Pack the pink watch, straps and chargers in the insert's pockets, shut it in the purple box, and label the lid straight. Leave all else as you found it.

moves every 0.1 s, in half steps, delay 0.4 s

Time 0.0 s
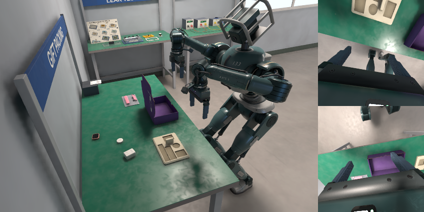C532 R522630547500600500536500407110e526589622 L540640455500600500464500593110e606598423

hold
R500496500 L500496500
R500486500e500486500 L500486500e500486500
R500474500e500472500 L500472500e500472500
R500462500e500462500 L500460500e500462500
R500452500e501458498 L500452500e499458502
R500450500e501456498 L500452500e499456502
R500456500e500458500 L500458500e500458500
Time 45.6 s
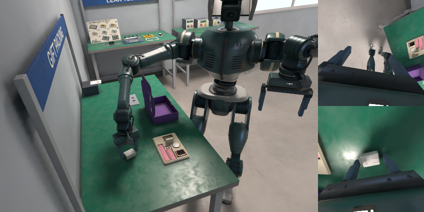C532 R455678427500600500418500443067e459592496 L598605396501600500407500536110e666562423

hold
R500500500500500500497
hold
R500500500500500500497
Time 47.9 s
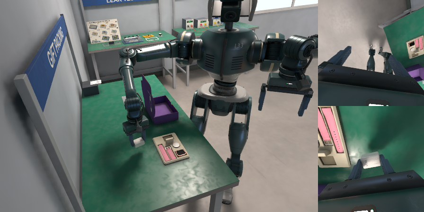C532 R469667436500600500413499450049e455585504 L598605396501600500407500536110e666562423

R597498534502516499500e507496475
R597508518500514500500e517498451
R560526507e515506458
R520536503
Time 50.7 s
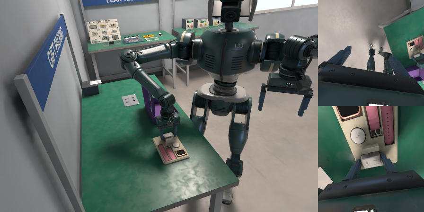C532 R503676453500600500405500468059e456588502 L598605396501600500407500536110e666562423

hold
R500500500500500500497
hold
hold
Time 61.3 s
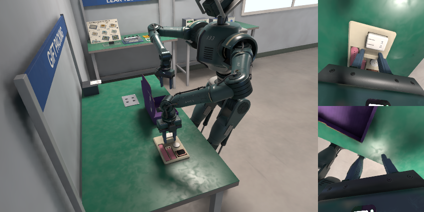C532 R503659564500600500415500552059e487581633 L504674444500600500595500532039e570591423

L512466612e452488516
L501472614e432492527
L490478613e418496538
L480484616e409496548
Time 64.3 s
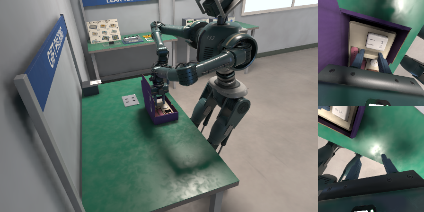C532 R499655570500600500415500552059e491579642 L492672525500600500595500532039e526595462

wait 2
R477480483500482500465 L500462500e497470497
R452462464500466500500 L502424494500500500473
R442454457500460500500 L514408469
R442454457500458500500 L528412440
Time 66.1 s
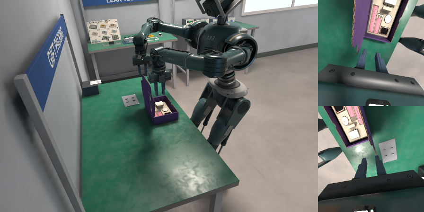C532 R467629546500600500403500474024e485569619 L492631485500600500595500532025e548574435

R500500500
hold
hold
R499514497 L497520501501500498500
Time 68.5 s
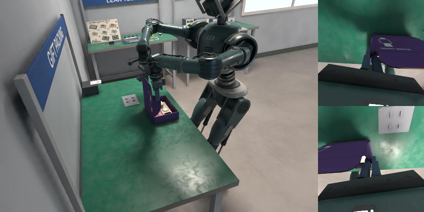C532 R473639541501600500460501592007e484569614 L490640489501600500477500597007e545577438

R498500480500576500500 L487500516500424500500
R497500481500566500500 L486500511500434500500
R497500486500554500500 L490500509500446500500
R499500493500530500500 L493500506500470500500
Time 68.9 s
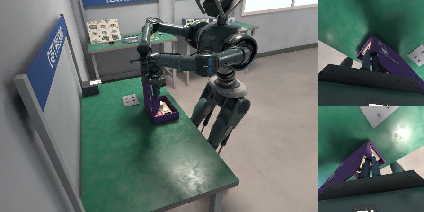C532 R475639537501600500517500599007e484567610 L489640493501600500427501569007e542576440

R500500500500504500515 L497500501500496500515
R502500510500462500500 L508500492500540500500e507494494
R505500519498426499516 L517500486502574501513
R502500525498420499500 L516500483502578501500
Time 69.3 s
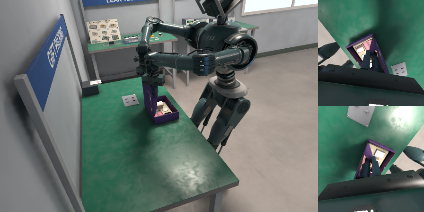C532 R474639533501600500558499581007e484566605 L487640495501600500405501530007e539576443

R498500525500432500500 L513500480500568500500
R495502522500442500500 L510500478500558500500
R491496520500450500518 L505494478500550500518
R490468518500472500500 L502468481500530500500
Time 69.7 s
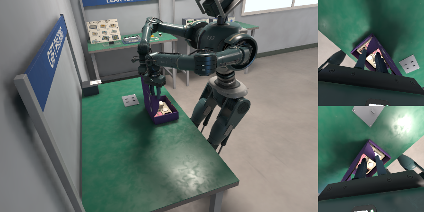C532 R475639536501600500527500596025e484566608 L489640493501600501421500561026e541575442

R490444513498496499500e509472519 L498446484502504501500e514474493
R487456510489526491500e507484529 L496456485513472499500e523484486
R481484509480552485500 L490484483524448500500e530504476
R474504509478562482500 L485502480531438498500
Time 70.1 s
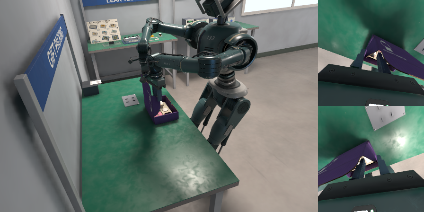C532 R473638541501600500487500599039e484568613 L490639489501600500451500587040e544577438

R473506508476564481500 L482504477531436498500
R473504508476564481500 L483504475530436500500
R473504508478560482500 L482504477528440501500
R482504505487538490500 L489502486520464500500
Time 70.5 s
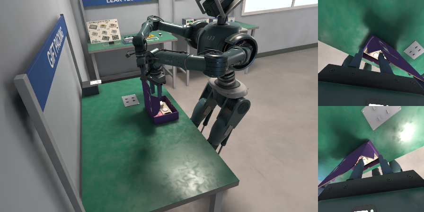C532 R470631543507599489512510599043e485566619 L489632485499599513431490572044e549574435

L495500496506488501500
R500500500
hold
hold
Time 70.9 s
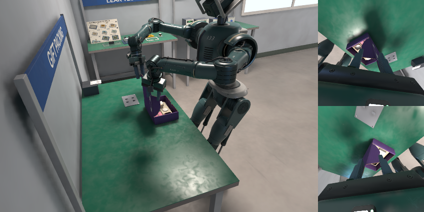C532 R464632544511594468555521581043e487571630 L485633480490594532407479532044e557579429

R500514496500498500500 L504514500500500500500
R501528492498496499500 L506528501500498500500
R506536492 L507536505
R512532492 L505532513e497506501
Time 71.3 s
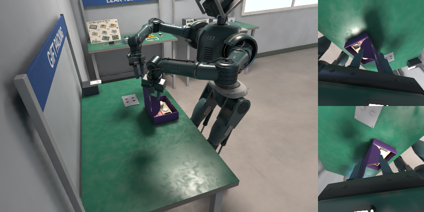C532 R464632544511594468557521580043e487572631 L485633480489594532407479530044e558580428

R523522488 L509522524e497500501
R529510484 L512512532
R534508482 L516510533
R536512483 L518512534
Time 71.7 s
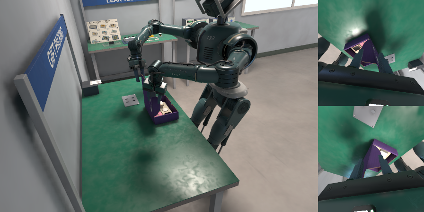C532 R464638543512594467555521581043e486574630 L486639481488594532407479529044e559582428

R532512486 L516512533501500498500
R531514489 L518514530
R530518496 L520518524
R528522501 L525522517
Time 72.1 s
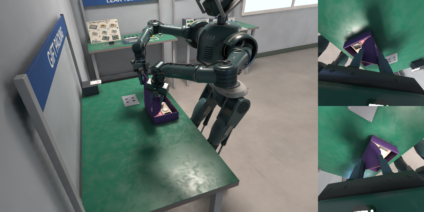C532 R471641540511594467555521581043e486574629 L489642487488594532407478529044e558582428

R526524505500500500500 L525526513
R524528506 L525530509
R521530507 L523532508
R519530506e500504500 L519532506
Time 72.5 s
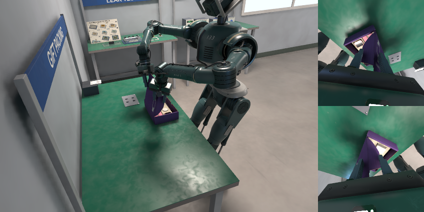C532 R478644538511594467555521581044e485575628 L493645493489594532407479529045e557583429

R515530505 L515534505e503510499
R511530505 L514532504e500504500
R508530508 L513532501e503508499
R504526511 L509528495
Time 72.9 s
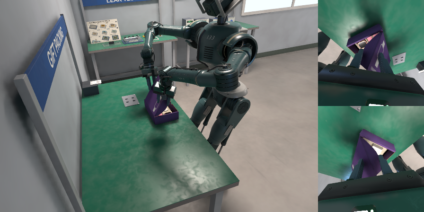C532 R483650539511594467555521581044e486577629 L498651495488594532407479528045e559586428

R502514505 L505516493
hold
hold
R500500500
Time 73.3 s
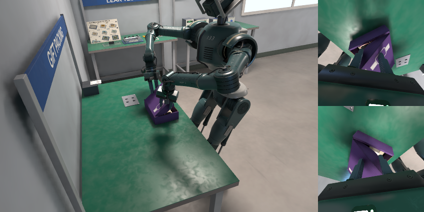C532 R485657541511594467555521581044e485579629 L501658496489594533407479529045e559588427

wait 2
L485462494
L471428492501504503540
L464440508505528509540
L466476529508554512539
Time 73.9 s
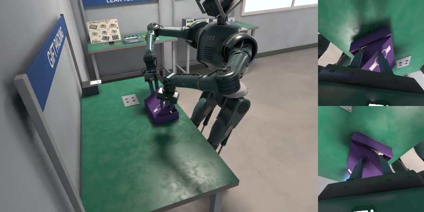C532 R485658541511594467555521581043e485579629 L501659495489594532407479529044e560589427

L467496540511568516500
L468502543512570518500e458520527
L468506543511570520500e456518531
L468510543511570520500
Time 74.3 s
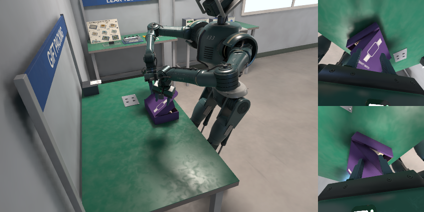C532 R485658541511594467555521581044e486579629 L495649496490593536412474541060e559586428

L468516543510570517500
L468522543510570517500
L466528542511570520500
L467532540511570520500
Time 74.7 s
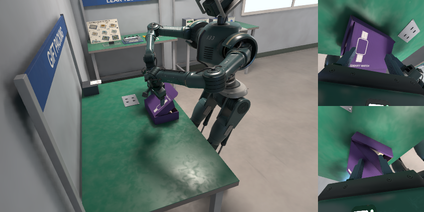C532 R485658541511594467555521581044e486579629 L488649505500588547448460576085e549590434

L468536538511570520500e448524574
L471538537509568519500e450518579
L480540526507552514500
R498494499 L494542513505532509500
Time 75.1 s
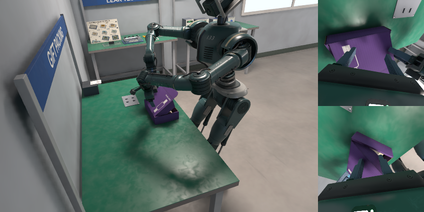C532 R485658541511594467555521581044e486579629 L481654514515585551498449586085e538598445

R487464499 L503530503502514505500
R481434494500498500460 L508516501
R502434486497484492460 L506508501
R533452479496468485460
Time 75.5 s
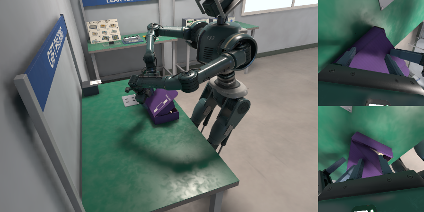C532 R485658541511594467555521581044e486580629 L477663521528583548539445574085e528603461

R552466475495458482467 L500502500
R560472472494456480500
R562474472492456479500
R563472475492456479500
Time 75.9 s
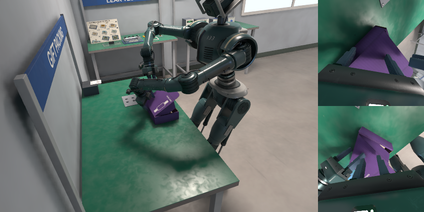C532 R485646539518593467549520585028e486576630 L478666522528584547543445572085e528605463

R562472477494456480500
R561472474494456480500
R561474474494456480500
R557474479494458480500
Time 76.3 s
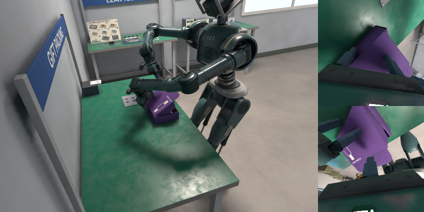C532 R498640534541587472522520596000e484579624 L478666522528584547543445572085e528605463

R536484487497474488500
hold
hold
hold
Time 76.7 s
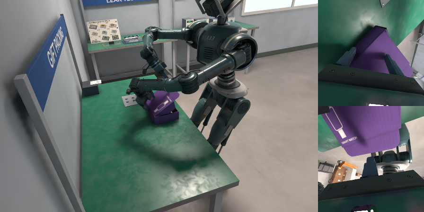C532 R511634529560578486493523597000e482582613 L478666522528584547543445572085e528605463

hold
R519534506 L502504501499502502500
R536566511 L502506501
R528562510499502502500 L502506501
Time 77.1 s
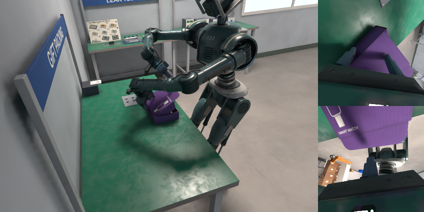C532 R514632528564576490486525596000e482583608 L478666522528584547543445572085e528605463

R511542505498502504500e500510504
R506536502498500506500
R506538501496500509500
R508534501494500515500
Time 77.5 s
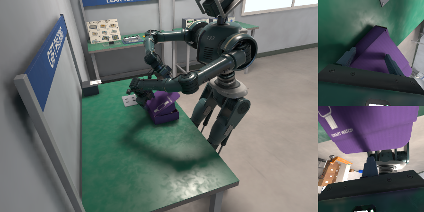C532 R519641529564576490486525596000e482587609 L478667522528584547544445572085e528605463

R504530502493500521500
R499532502494500524500
R494536499493500525500
R486538496491500526500
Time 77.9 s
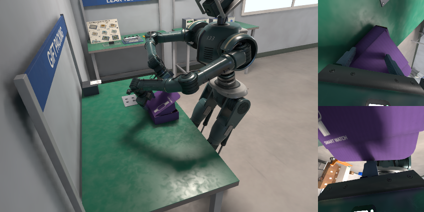C532 R521649530560579487486526595000e482589610 L478667522528584547544445572085e528606463

R481536494490502528500
R475530491490502528500
R470526489490502528500
R464522487491502525500
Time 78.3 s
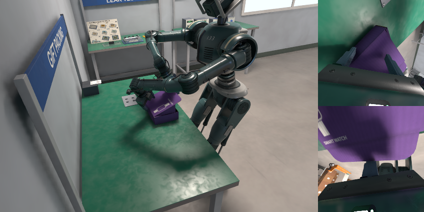C532 R521656530545588483480528594000e482588610 L478667522527584547544446572086e528606463

R466518487493500521500
R464510489494500519500
R465504489494500519500
R475500491e500488496 L505506504499500497500
